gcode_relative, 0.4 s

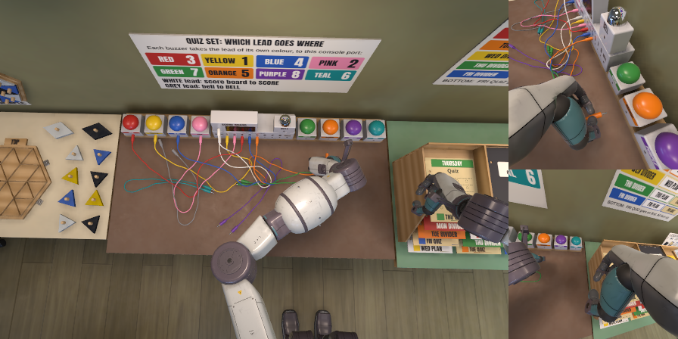R 660 -141 337, -19 24 -95, 83 -48 -28, 10, tips 24 37 133, 26 80 135, 9 54 92. L 845 52 72, 38 -43 -82, -3 -89 45, 0, tips 25 -45 133, 27 -70 135, 9 -56 79. Base. Camera 544 339 1236, 22 0 -98, 2 -100 1

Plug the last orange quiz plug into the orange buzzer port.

T1 G91 G1 X1.0 Y-1.2 Z2.6 A0.1 B-0.5 C0.2 S9.9
T2 G91 G1 X34.5 Y-9.8 Z-20.9 A1.5 B0.2 C1.1 S0.0
T2 M100 (thumb) -0.1 0.0 -1.0
T2 M100 (index) 0.7 0.9 -0.8
